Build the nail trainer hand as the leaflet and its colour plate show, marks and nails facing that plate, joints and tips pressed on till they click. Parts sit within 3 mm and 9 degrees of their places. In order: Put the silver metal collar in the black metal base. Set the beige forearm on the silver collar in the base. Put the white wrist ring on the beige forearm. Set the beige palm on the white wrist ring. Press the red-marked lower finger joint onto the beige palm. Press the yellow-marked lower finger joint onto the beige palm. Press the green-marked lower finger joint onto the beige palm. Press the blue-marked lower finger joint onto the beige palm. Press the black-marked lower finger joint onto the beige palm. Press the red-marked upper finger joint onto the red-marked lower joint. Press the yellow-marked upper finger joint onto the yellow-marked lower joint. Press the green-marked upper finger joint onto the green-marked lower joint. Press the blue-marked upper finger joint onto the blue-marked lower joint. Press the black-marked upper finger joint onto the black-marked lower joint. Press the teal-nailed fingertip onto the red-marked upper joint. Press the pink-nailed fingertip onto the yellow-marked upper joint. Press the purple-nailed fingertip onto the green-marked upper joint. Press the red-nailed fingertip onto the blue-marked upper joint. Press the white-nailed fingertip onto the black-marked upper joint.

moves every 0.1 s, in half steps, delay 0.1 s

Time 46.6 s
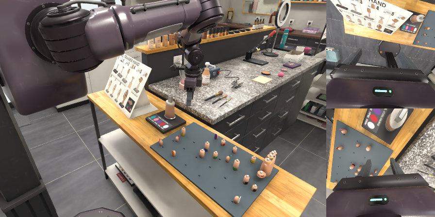C530 R539608453500600501518499598056e526506385 L442542502500600500571500429110e368467486

R525498472500476500500e509510484
R509500486e504512497
R501500496
hold
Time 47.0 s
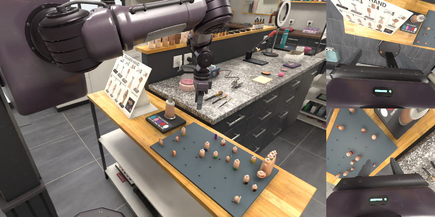C530 R543608448500600501503499600056e528507381 L442542502500600500571500429110e368467486

hold
B501498499
B503488494
B506474488
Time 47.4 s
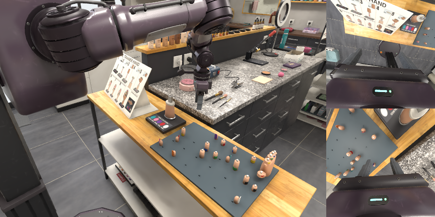C530 R544608448500600500503500600056e530507379 L442542502500600500571500429110e371467485

B510461482
R514504487500500502500 B512453478
R510502490 B511452478
B510458481
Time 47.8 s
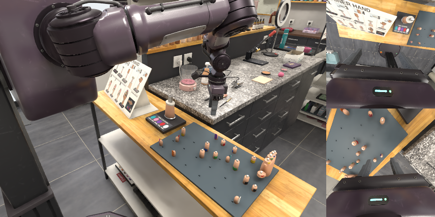C530 R564608430500600500509500600056e546507361 L466542490500600500566500425110e394466476

B508469486
B504484492
hold
hold
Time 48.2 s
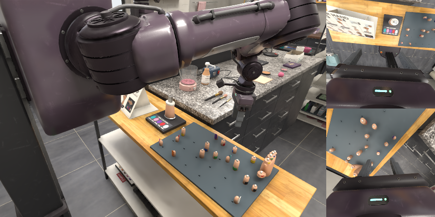C530 R576608417499600501513499599056e553506353 L480542480499600500564501423110e403467472

hold
hold
hold
hold
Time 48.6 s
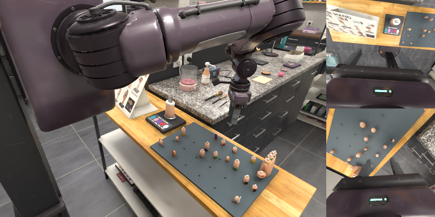C530 R574608419500600500512500599056e552507354 L478543483500600500564500423110e404467472

hold
hold
hold
R499498496500496500496
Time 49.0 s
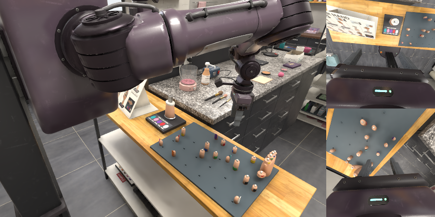C530 R575608418500600500512500599056e553507353 L479542482500600500564500423110e404467472

R519500474500480500500
R542502446500462500500e509508474
R562504424500444500500e513516456
R573506409500432500500e513518446
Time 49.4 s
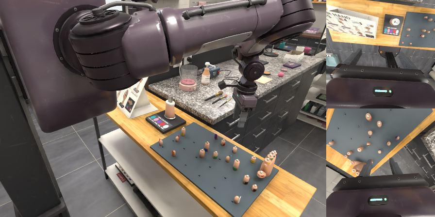C530 R581608411500600500491500600052e555508346 L479543482500600500564500423110e404467472

R575506407500430500500e510516451
R571508412500432500500e507520458
R557516429500442500500e505522474
R540528449500456500500e504528489
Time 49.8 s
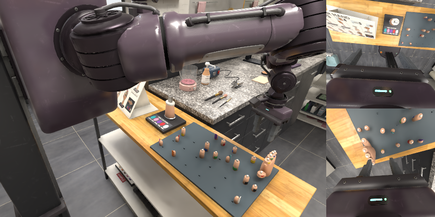C530 R597610391500600500444500583052e556511336 L479542482500600500564500423110e404467472

R521532473500476498500
R506532489500492498500
R499518496
hold
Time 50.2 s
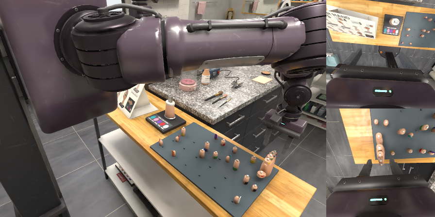C530 R602618386500600500431500573052e557515335 L479542482500600500564500423110e404467472

hold
hold
hold
R496518501500498500500
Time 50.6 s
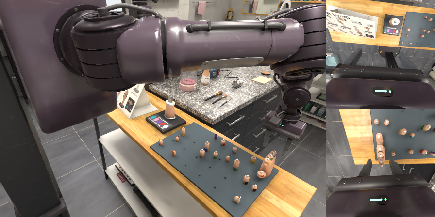C530 R602617386500600500432500573052e557515335 L479542482500600500564500423110e404467472

R496538501
R496548499
R496546499
R496542499
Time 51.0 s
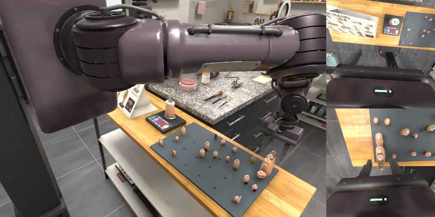C530 R601626386500600500431500572052e557521338 L479542482500600500564500423110e404467472

R498538498
R498530498
R498520498
hold
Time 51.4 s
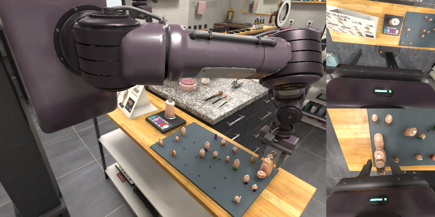C530 R601634386500600500431500572052e556525340 L479542482500600500564500423110e404467472

R498500498
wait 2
R496498499500500500460
R496498499500500500460
R498498498500500500460
hold
